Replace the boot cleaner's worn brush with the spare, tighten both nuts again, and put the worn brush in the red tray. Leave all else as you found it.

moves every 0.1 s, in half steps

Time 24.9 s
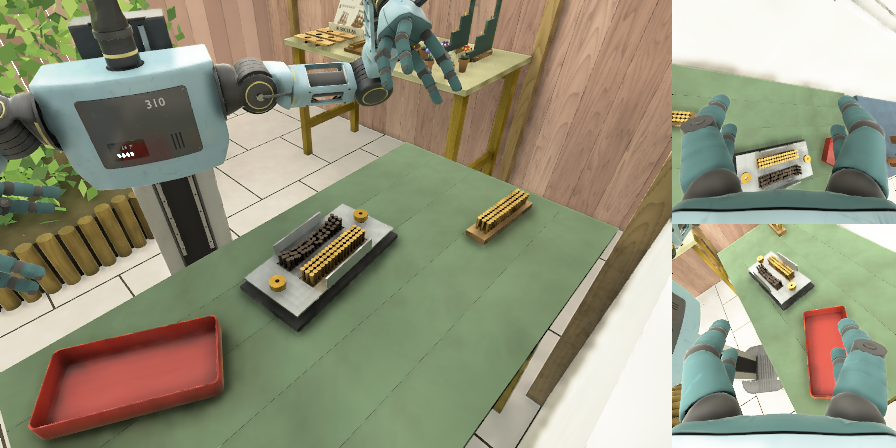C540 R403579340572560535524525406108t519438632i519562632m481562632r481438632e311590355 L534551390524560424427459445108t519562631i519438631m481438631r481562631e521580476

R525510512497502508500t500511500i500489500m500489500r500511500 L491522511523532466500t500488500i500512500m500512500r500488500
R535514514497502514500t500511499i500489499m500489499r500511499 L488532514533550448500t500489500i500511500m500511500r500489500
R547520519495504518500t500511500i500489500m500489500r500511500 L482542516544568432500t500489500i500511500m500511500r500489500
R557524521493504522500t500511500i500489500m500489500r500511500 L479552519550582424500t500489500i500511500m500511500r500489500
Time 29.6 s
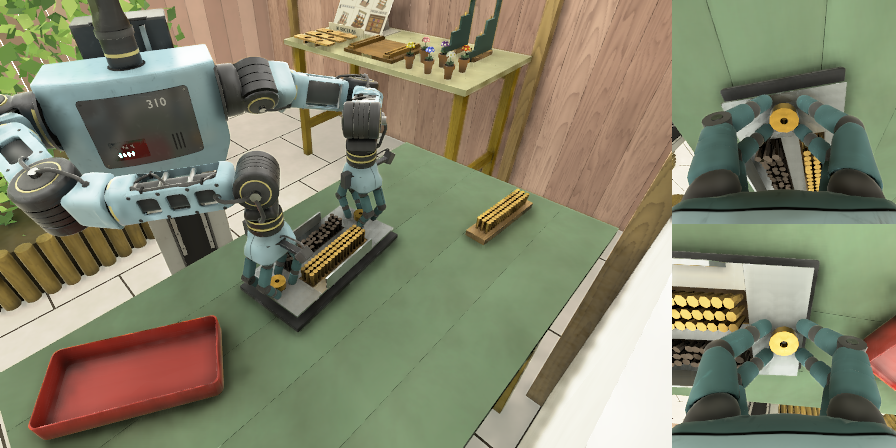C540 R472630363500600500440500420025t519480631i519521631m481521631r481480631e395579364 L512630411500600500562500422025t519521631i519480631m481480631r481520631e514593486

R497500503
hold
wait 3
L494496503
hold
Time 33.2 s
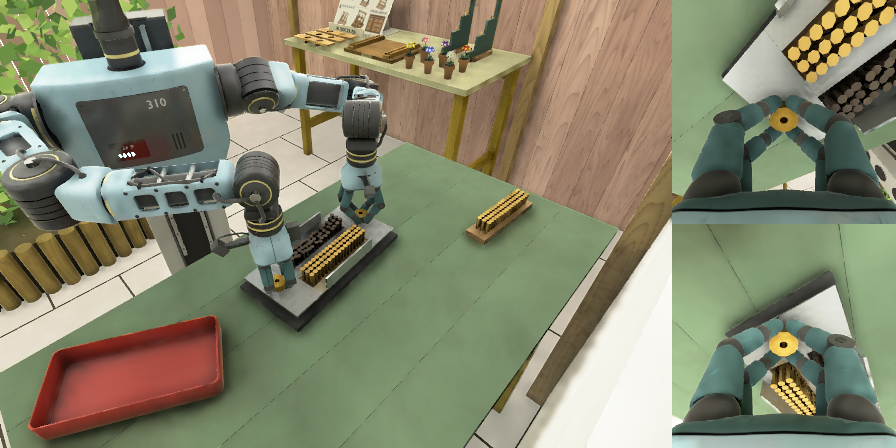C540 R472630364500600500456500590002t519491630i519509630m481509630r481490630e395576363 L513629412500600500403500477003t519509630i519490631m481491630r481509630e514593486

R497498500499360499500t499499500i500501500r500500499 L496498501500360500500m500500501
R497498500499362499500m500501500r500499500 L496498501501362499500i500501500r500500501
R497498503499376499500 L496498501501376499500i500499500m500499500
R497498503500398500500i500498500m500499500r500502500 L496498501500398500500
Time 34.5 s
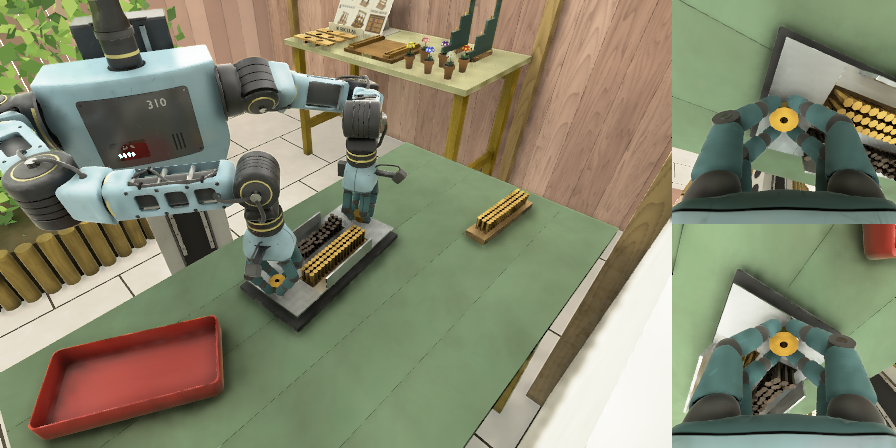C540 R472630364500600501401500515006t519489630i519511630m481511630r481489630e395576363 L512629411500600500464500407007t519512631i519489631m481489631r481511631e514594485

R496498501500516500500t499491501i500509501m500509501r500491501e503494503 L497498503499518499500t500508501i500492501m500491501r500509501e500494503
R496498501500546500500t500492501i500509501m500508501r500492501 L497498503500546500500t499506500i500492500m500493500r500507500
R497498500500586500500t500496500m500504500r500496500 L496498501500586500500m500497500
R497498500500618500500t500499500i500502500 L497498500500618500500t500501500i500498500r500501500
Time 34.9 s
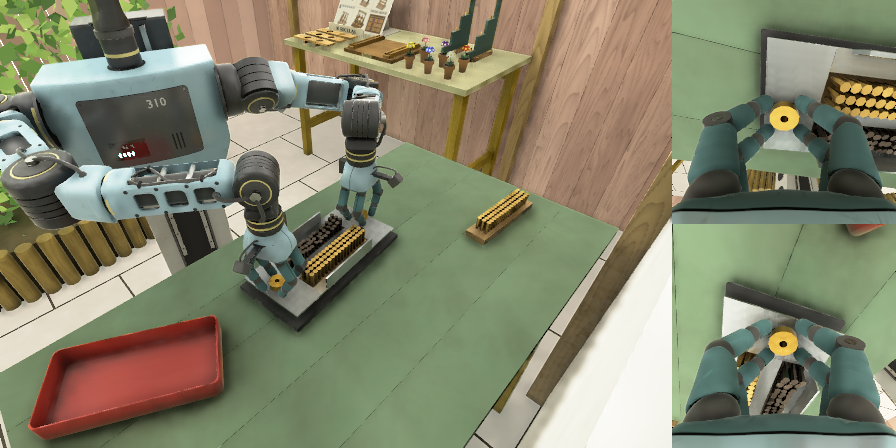C540 R472630364500600501411500545024t518480631i519520631m481519631r481481631e395576363 L512629412500600500437500422023t518519631i519481631m481481631r481519631e514593486

R497500500500636500500e501498501 L497498500500636500500
R499500501500642500500i500499500 L499498501500642500500e503488503
R497498503500644500500 L499498501500644500500
R497498503500644500500 L499498501500644500500
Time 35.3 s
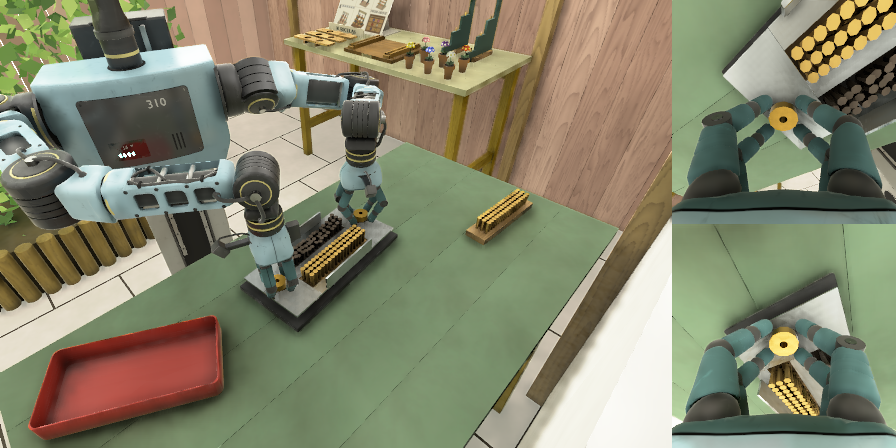C540 R472630364501600500471500596023t518481631i519519631m481519631r481481631e395576363 L512629412500600500400500492023t519519631i519480631m481481631r481519631e514591486

R496498501500644500500 L499500501500644500500
R497500500500644500500 L499500501500644500500
R497500500501646501500e504502504 L497498500500646500500e501492501
R499498501501646501500 L496498501500646500500
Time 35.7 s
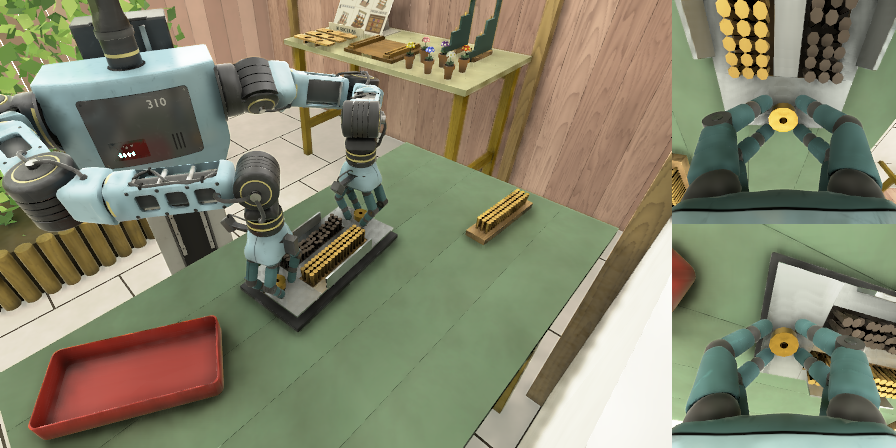C540 R472630363500600500551500586022t518481631i519519631m481519631r481481631e395577363 L512629412500600500428500569023t519519631i519480631m481481631r481519631e514591486

R499498501500646500500 L497498503500646500500
R497498503500644500500 L497498503501644501500
R496498501500644500500e500502500 L499498501501644501500e504490499
R496498501500644500500 L497498500500644500500
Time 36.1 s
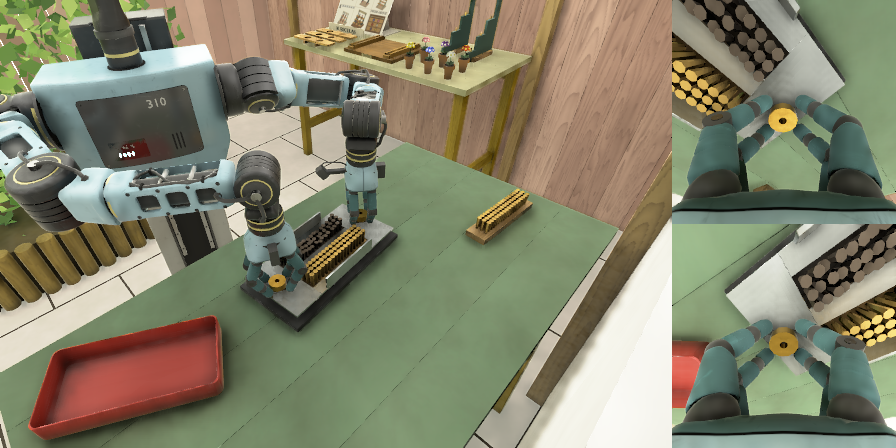C540 R472630364500600500598500520022t518481631i519519631m481519631r481481631e395577364 L512629412500600500502500600023t519519631i519480631m481481631r481519631e514590486

R496498501500646500500 L497500500500646500500
R497498500500646500500 L497498500500646500500
R497500503500646500500e501502501 L499498501500646500500e501490501
R499500501500644500500 L499498501500644500500
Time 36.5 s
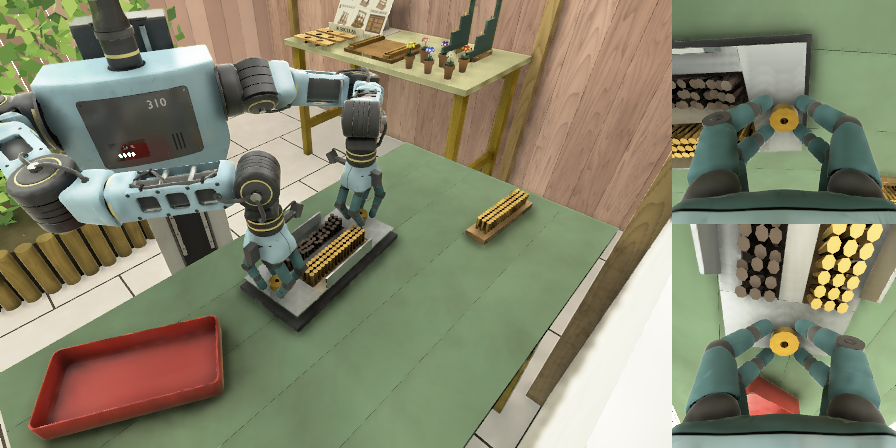C540 R472630364500600500580500440022t518481631i519519631m481519631r481481631e395578364 L512629412500600500576500565023t519519631i519480631m481481631r481519631e515589486

R497500503500644500500 L497500503500644500500
R496498501500644500500 L497498503500644500500
R496498501500646500500 L496498501500646500500
R497498500500646500500e499502501 L497498500500646500500
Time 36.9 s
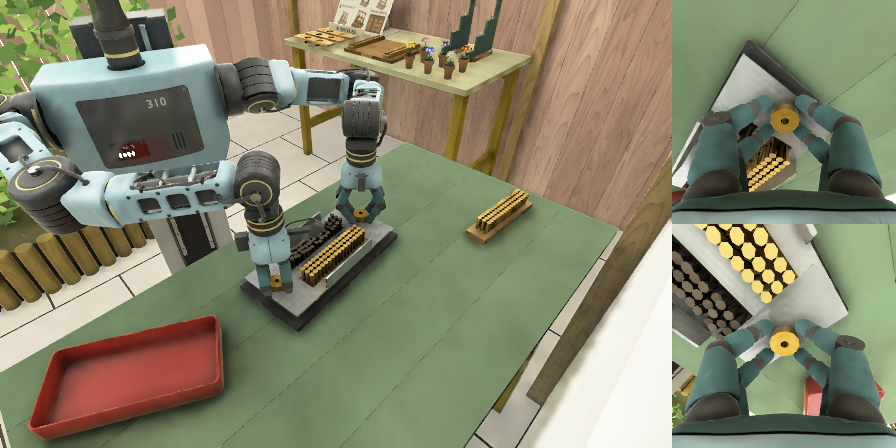C540 R472630364500600501509501400022t518481631i519519631m481519631r481481631e395579364 L512629412500600500599500487023t519519631i519480631m481481631r481519631e515589487

R497500500500646500500 L497498500500646500500e503490500
R499500501500646500500 L499500501500644500500
R499498501500644500500 L499500501500644500500
R497498503500634500500 L499498501499636499500
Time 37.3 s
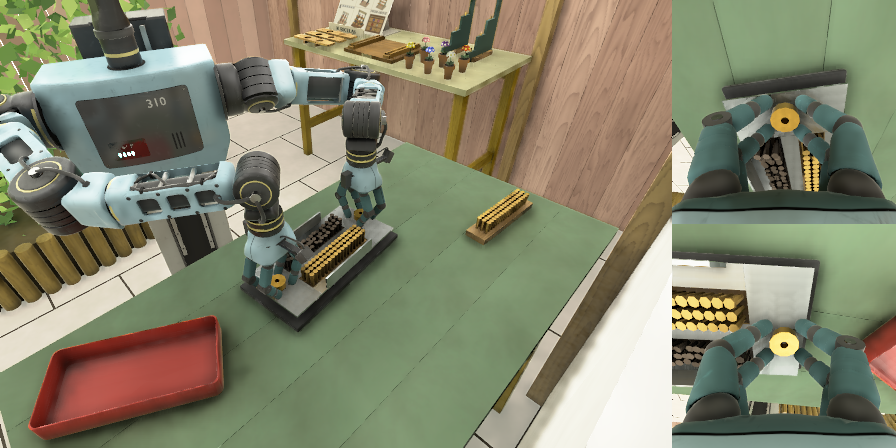C540 R472630364500600501432501426022t518481631i519519631m481519631r481481631e395579364 L512630412500600501557501418023t519519631i519480631m481481631r481519631e515588487

R496498501500618500500 L497498500499620499500
R496500501500588500500 L496498501500588500500
R496500501500550500500 L497498503500552500500
hold
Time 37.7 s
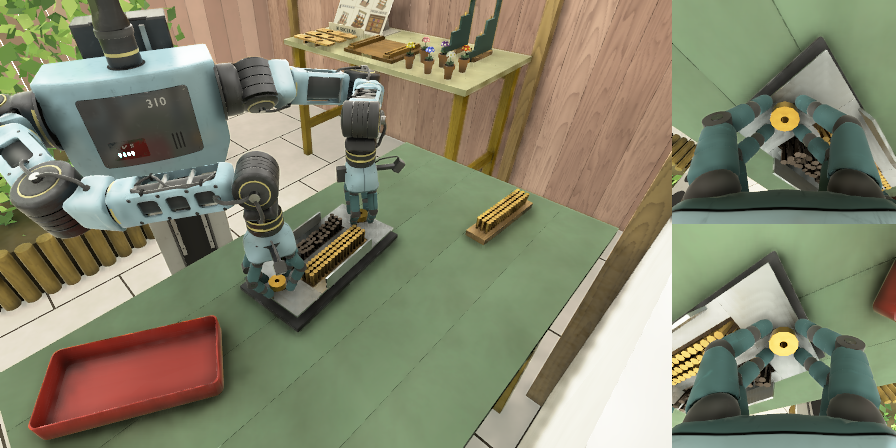C540 R472630363501600501406501465022t518481631i519519631m481519631r481481631e395581364 L512629412500600500513500401023t519519631i519480631m481481631r481519631e515588487

R499498501 L499498501
R499498501
hold
Rt500505500i500495500m500496500r500505500 Lt500494500i500505500m500504500r500495500
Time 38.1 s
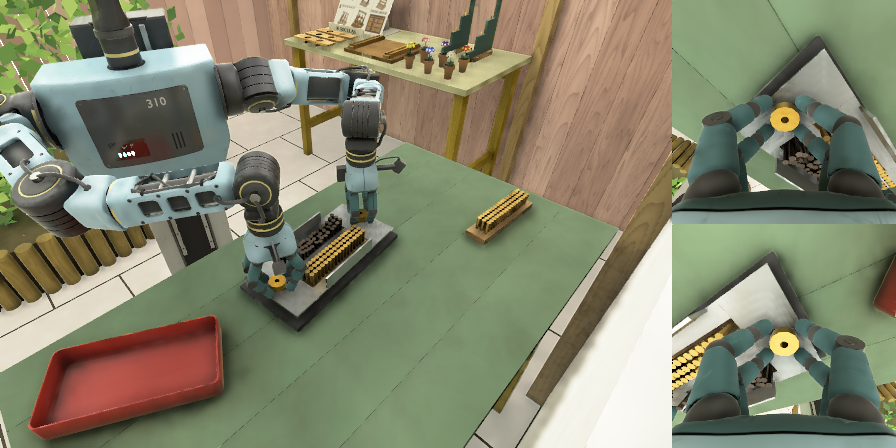C540 R472630363500600501406501466022t518481631i519519631m481519631r481481631e395581364 L512629412500600500511500401023t519519631i519480631m481481631r481519631e515588487

hold
Rt500505500i500495500 L497498500500498500500t500494500i500505500m500504500r500495500
R496498501500490500500t500504500i500496500m500496500r500504500 L499498501500488500500i500505500m500504500r500496500
R496498501500472500500m500496500r500503500 L497500503500472500500t500495498i500507498m500506498r500493498e501494501
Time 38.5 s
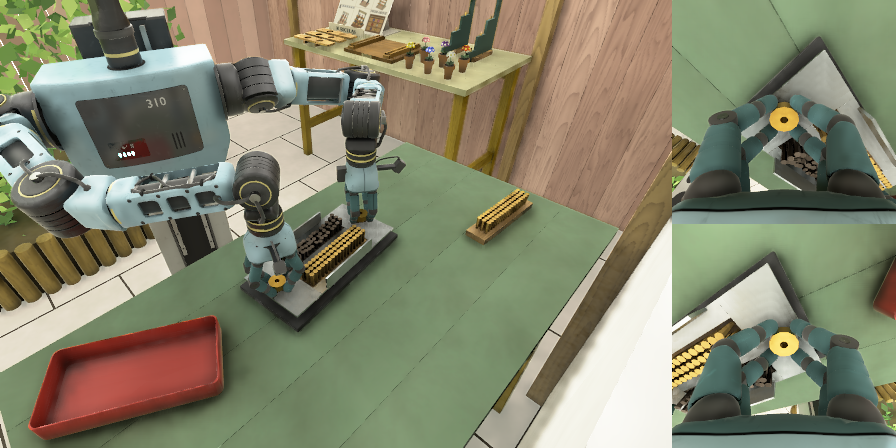C540 R472630363500600501407501463011t518487631i519514631m481515631r481486631e395581364 L512629411500600500515500401011t519514632i519486631m481486631r481513631e515588487

R497498503499434499500t500505498i500492497m500493498r500508497e501490499 L497500503500434500500t500490495i500514494m500514494r500486493
R497498503499398499500t500510496i500484493m500486494r500515493 L496498501500398500500t500499499i500501500m500501500r500499500
R497498503499372499500t500507497i500486494m500490496r500513495 L496496501499372499500i500498501r500502501
R496498501499360499500t500507497i500488495m500491496r500512495 L496496501499360499500t499500501i500500501m500499501r500500501
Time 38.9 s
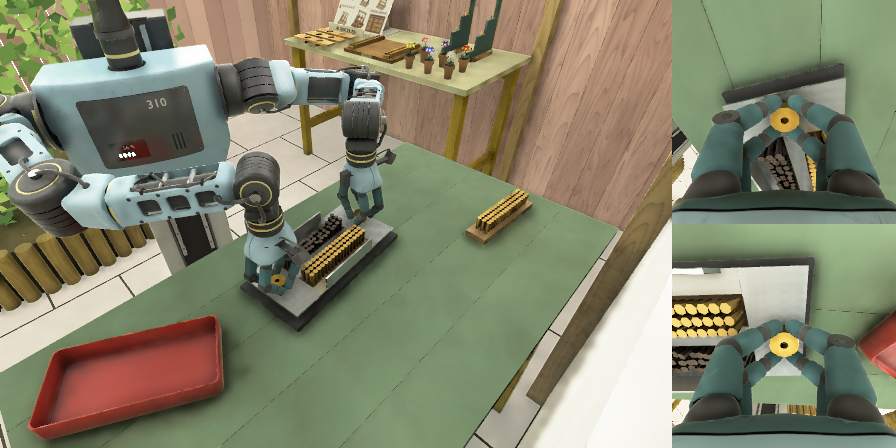C540 R472630364500600500442501419002t519491629i519509630m481509629r481491629e395580364 L512630412500600500566500425006t519512630i519490630m481489630r481511630e515588487

R496496501500356500500t500505498 L497498503500356500500t499496499i500506498m500506498r500493498
R496496501500356500500i500490496m500493497r500509497e504488502 L499498501500356500500t500492497i500511495m500511495r500488495e501498499
R497496503500356500500t500503499i500492497m500495498r500507498 L499498501500354500500t500493498i500508497m500508497r500491497
R497496503499356499500i500494498m500496499r500505498 L497498503501354499500t500496499i500505498m500504499r500495498
